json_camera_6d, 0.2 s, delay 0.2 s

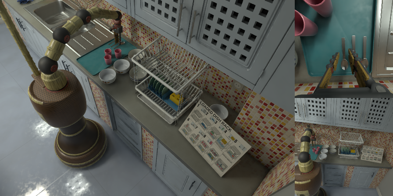R -285 -548 2162, -7 66 75, -69 -57 44, 34. Base. Camera 1424, 0 -61 -79
{"arm": {"position": [-0.285, -0.548, 2.162], "rotation": [-0.720, 0.487, -0.494, -0.691, -0.570, 0.445], "gripper": 0.034}, "base": [0.000, 0.000, 0.000]}

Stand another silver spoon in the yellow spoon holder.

{"arm": {"position": [-0.280, -0.544, 2.174], "rotation": [-0.719, 0.482, -0.500, -0.691, -0.573, 0.441], "gripper": 0.021}, "base": [0.000, 0.000, 0.000]}
